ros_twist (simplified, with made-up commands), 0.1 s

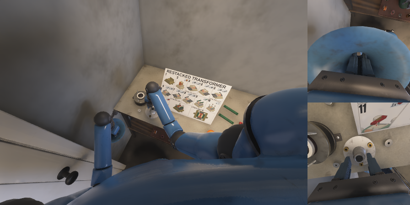R 509 -138 63, 1 0 -100, -64 -77 -1, 46. L 400 146 53, 0 0 -100, -65 -76 0, 13. Base. Head -17 57. Camera 97 -21 798, 52 -16 -84, -30 -96 0

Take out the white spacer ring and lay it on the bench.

right_twist: {linear: {x: 0.088, y: 0.042, z: 0.149}, angular: {x: 0.05, y: -0.19, z: 0.00}}
right_gripper: {position: 0.066}
left_twist: {linear: {x: 0.000, y: 0.000, z: 0.000}, angular: {x: 0.00, y: 0.00, z: 0.00}}
left_gripper: {position: 0.018}
cmd_vel: {linear: {x: 0.000, y: 0.000}, angular: {z: 0.00}}
head: {pan: 0.00, tilt: 0.00}
